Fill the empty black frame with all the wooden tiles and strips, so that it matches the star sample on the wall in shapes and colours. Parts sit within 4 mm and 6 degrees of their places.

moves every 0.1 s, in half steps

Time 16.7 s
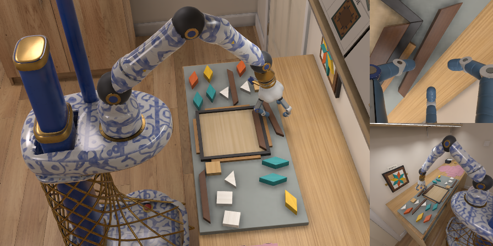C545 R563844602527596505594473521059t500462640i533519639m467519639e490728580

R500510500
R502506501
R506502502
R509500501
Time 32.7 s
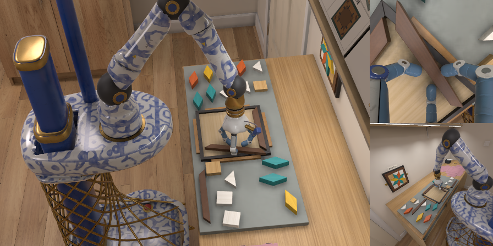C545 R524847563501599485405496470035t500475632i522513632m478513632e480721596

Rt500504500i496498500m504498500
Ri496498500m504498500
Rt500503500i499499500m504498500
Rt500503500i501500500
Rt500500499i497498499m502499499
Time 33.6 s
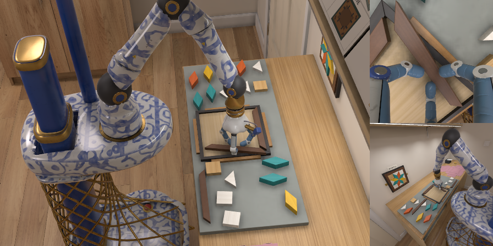C545 R524847563501599485405496470025t500479632i519511632m483508631e480721596

R500482500m503500499
R500476500
R500476500500498500500
R501482498503492502500i495497497
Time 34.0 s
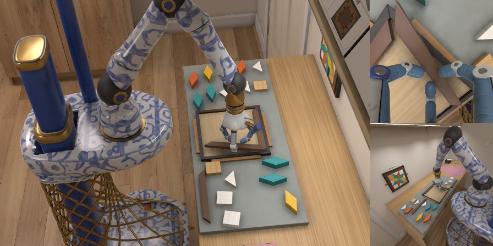C545 R524843563501599485405497470025t500479632i519511633m483508631e477718596

R499492497508486503500
R497500493515472506500
R497502491521462505500
R498502492519466504500
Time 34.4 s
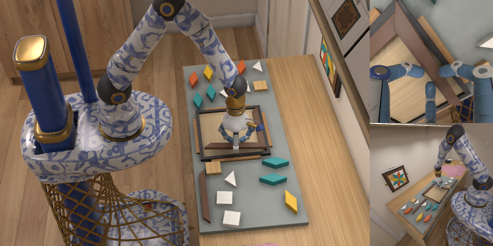C545 R524843562500600493410497456025t500479632i519511632m483508631e477717587

R499502494513478502500
hold
R498500499503496499500
hold
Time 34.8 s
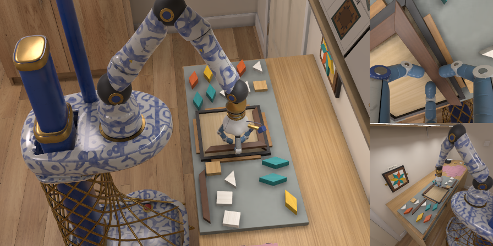C545 R523843562499600501417500444025t500479632i519511632m483508631e478716582

R500500500500500500500
hold
Ri495496497m503501499
hold
R498504499492500502500
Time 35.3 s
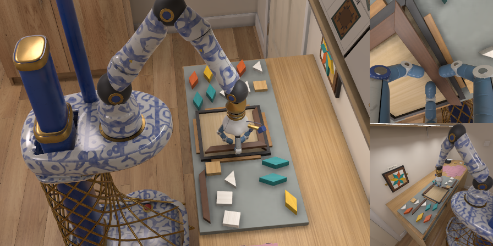C545 R523843562499600501418500443025t500479632i519511633m483508631e478717582

R498508499484500502500i495497497m502500499
R499510502487502501500
R499508502
R498506499
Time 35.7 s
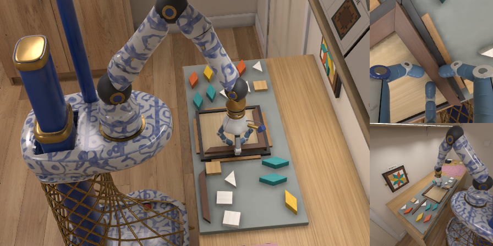C545 R523845562498600493417495444025t500479632i519511632m483508631e479718587

R500506500
R500506500
R501506503
R499506502
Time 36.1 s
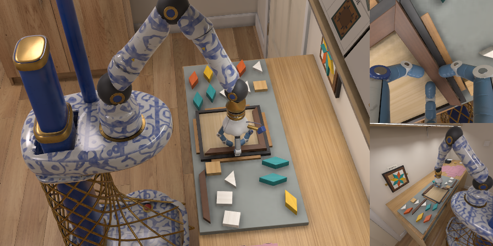C545 R523846562498600493417495444025t500479632i519511632m483508631e480719587

R499504502
R500506500
R501506498
R499506497
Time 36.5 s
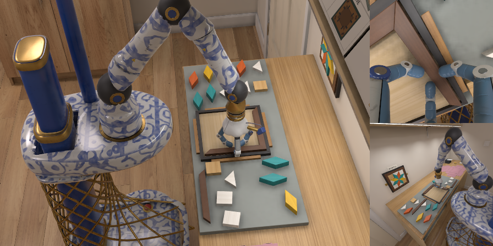C545 R523848562498600493417495444025t500479632i519511632m483508631e481719587

R499506497
hold
hold
hold
Ri497498499
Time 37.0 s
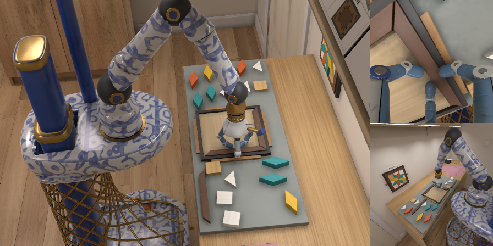C545 R523848561499600493417495444025t500479632i519511632m483508631e481720587

Rt500501500i499500500m501500500
Rt500499500i501500500m499500500
Rt500498500i502501500m498501500
Rt500497500i503501500m497502500
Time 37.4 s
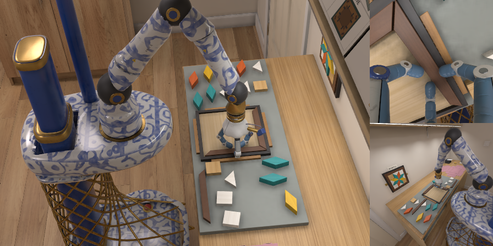C545 R523848561499600493417495444027t500477632i520511633m482508631e481720587

Rt500495500i504502500m495504500
Ri503502500m495504501
Rt500497501m496504501
hold
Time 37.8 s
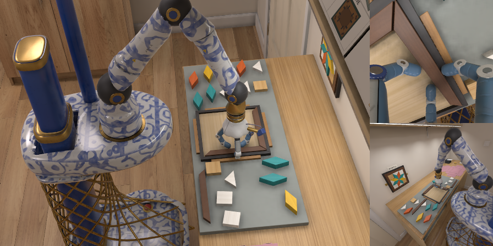C545 R523848561498600493417495444037t500473632i524513633m477512632e481720587

hold
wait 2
R500494500
R500484500
R498474496
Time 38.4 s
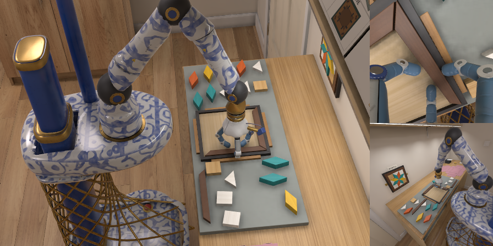C545 R523848561498600493417495444038t500472633i524513633m477513632e480719587

R491470484500504500500
R479474464501512498500
R462484438503520499500
R448494414503526499500
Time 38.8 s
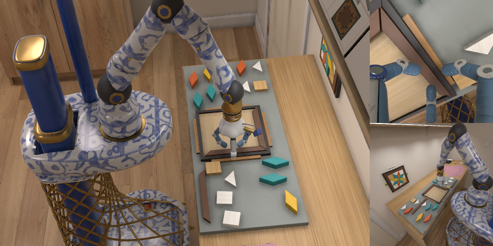C545 R519842554499600494413496451038t500472633i524513633m477513632e476715583

R438498400504532498500
R432500391504534498500
R429502387503536499500
R433510392503534499500e495504429
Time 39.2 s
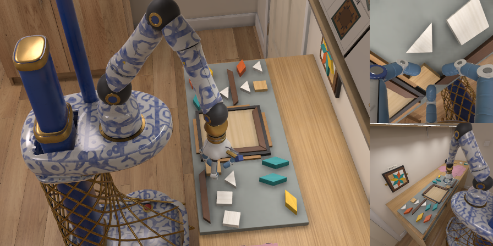C545 R505842532499600498404499473038t500472633i524513633m477513632e473714570

R439518401503530499500e499510427
R452520421503524499500
R468518447502516501500
R483512472500510500500
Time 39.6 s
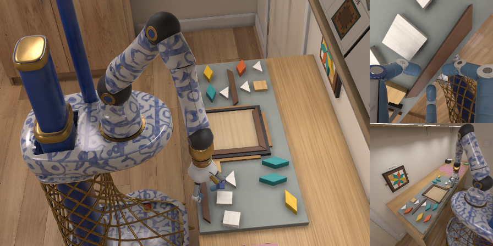C545 R494846515499600500400499491038t500472633i524513633m477513632e474716557

R493504488
R497500498
hold
hold
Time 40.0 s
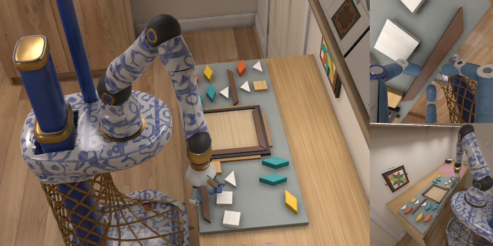C545 R493847514500600500400500493038t500472633i524513633m477513632e474717556

R499506502
R498512503
R499516502
R500514500
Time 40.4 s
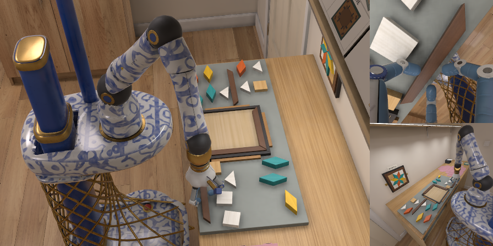C545 R493849514500600500400500493038t500472633i524513633m477513632e475718555

R502508501
hold
R500500500500502500500
hold
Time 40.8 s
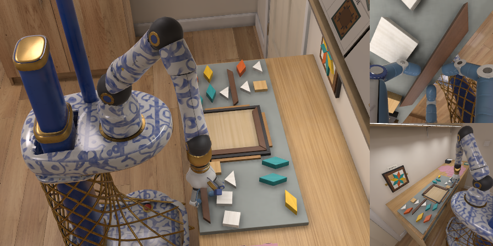C545 R493850514500600500400500493038t500473633i524513633m477513632e475718554

hold
hold
Rt500505500i497498500m502499501
Rt500506500i495498500m504498501
hold
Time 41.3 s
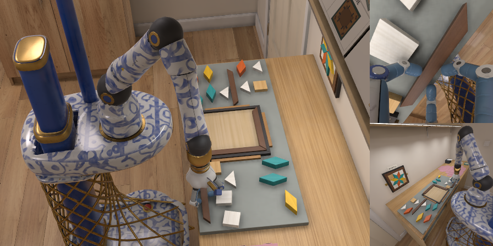C545 R493850514500600500400500493033t500476633i522512633m478513633e475718554

Rt500504500i495498500m505497500
Ri496498500m504498500
Rt500498500i500499500m501499500
Rt500500499i498497498m503497498
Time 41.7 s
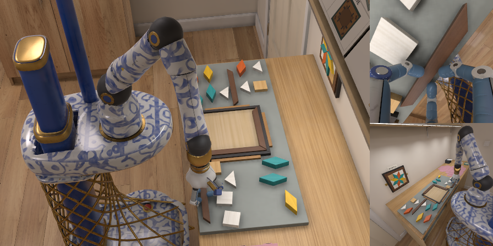C545 R493850514500600500400500493026t500479633i518511633m482511633e475718554

Rt500502498i497497497m504497497
R500498500
R500490500t500504498i496497498m504497498
R500478500
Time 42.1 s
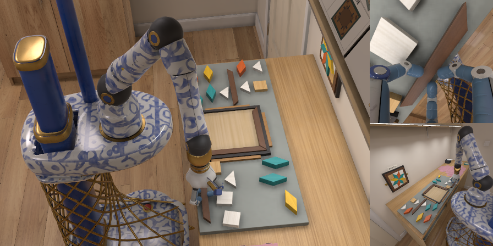C545 R493849514500600500400500493024t500477632i516510631m485510632e475718555

R502464501i498497499m502497499
R502456504500498500500m500497499
R504458515500492500500
R509468530500486500500t500504498i498497499m502497498
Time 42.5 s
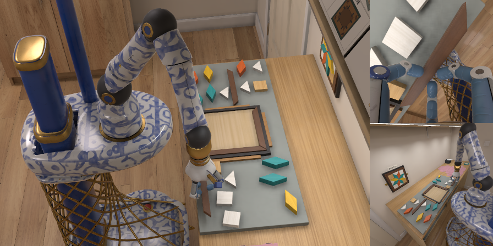C545 R493841516500600500400500491023t500477633i515510631m485510632e471714560

R518480558500472500500
R525492585500458500500
R531498608499448502500
R533500622501442503500
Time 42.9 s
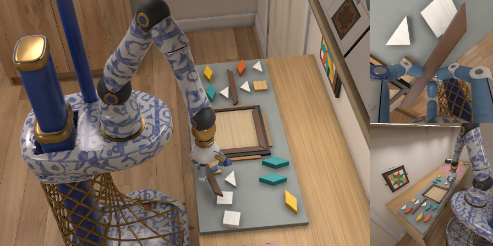C545 R499838532500600499407500464022t500477633i514510631m486510631e467710568

R534500625502440501500
R537500627503438499500
R537500627503438499500
R535500626502438501500
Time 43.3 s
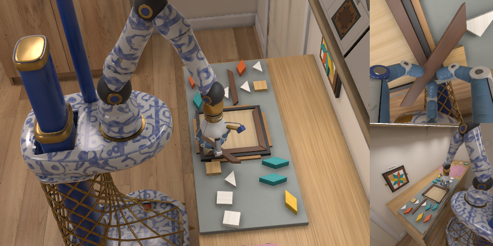C545 R506839558500600499431499427022t500477633i514510631m486510631e465708578

R535500626500438500500
R535500626503438499500
R537502627503438499500
R536506621503442499500m501497499
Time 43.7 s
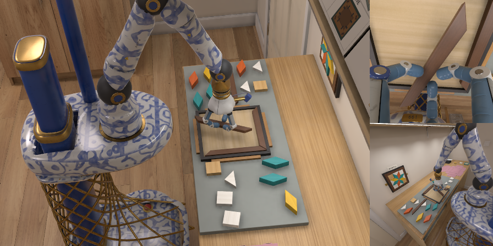C545 R514839585499600499470499405022t500477633i514510631m486510631e466710588

R533512612503446499500
R526516593503454499500
R518516566501468498500
R512514539501480498500
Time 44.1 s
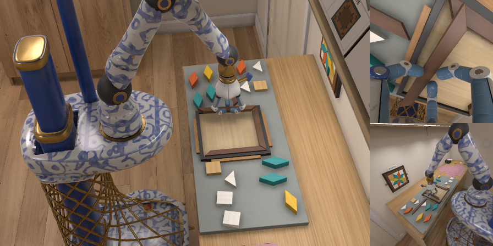C545 R519841603500600499501499400022t500477633i514510631m486510631e471714596

R505508518
R502502504
hold
hold
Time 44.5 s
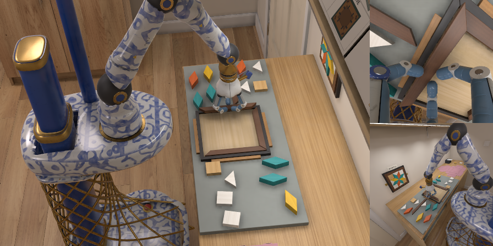C545 R520843607500600499507499400022t500477633i514510631m486510631e472715597

R500500500503500499500
R501504498506500499500
R499506497507498500500
R499508497m500497499
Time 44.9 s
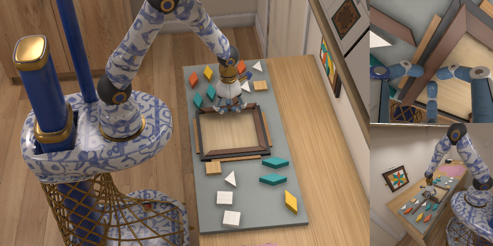C545 R520844607500600502508502400022t500477633i514510631m486510631e473715595

R500508500
R500508500
R500506500
R499504497
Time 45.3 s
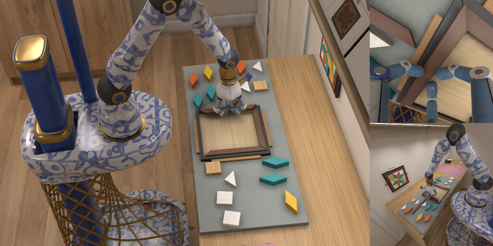C545 R520845607500600503508503400022t500477633i514510631m486510631e474716595

R502504497501502498500
R502506497
R501506498500500500500
R500506500
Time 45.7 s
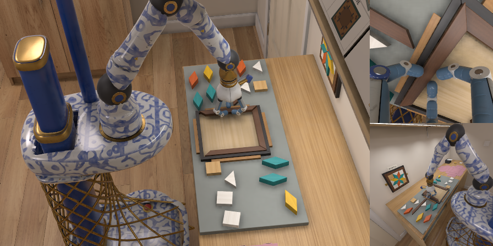C545 R521847606501600503507503400022t500477633i514510631m486510631e475717595

R499506502
R499506502
R499506502t500505497i500496498m500497500
hold
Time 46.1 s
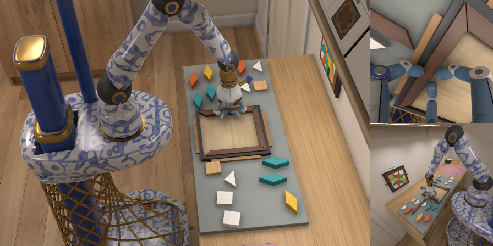C545 R521848606501600503507503400022t500477633i514510631m486510631e476718595

hold
hold
Rt500502499i500498500m500499500
Rt500499500i500500501m500500499
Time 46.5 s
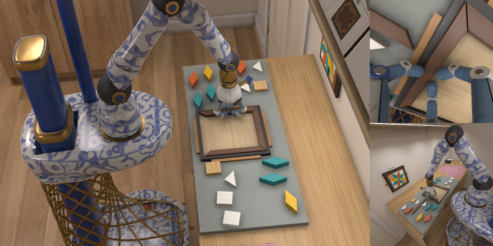C545 R521848606501600503507503400022t500477633i514510631m486510631e476718595

Ri501501500m499501500
R502496501t500498500i502501500m498501500e500498493
R502486501t500497500i503501500m497501500
R500476500t500496500i504502500m496502500
